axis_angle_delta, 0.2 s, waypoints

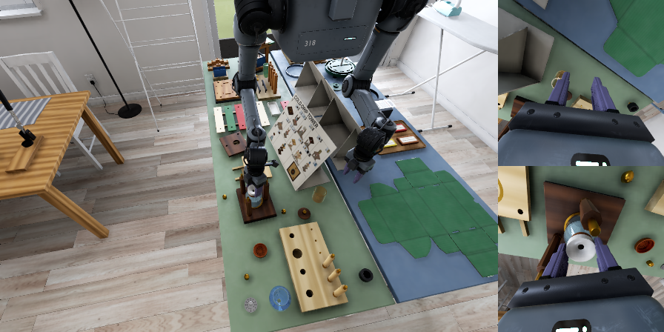R 271 -300 126, 4 -9 -100, 91 42 0, 51. L 326 103 193, 0 0 -100, 92 40 0, 42. Base. Camera 812 -385 974, -62 8 -78, 17 98 -3

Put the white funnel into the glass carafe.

right position: -0.1 0.3 -0.3; rotation: 0.46 0.05 0.88 0.1; gripper: 4.1
left position: 0.0 0.1 0.0
base: 0.0 0.0 0.0
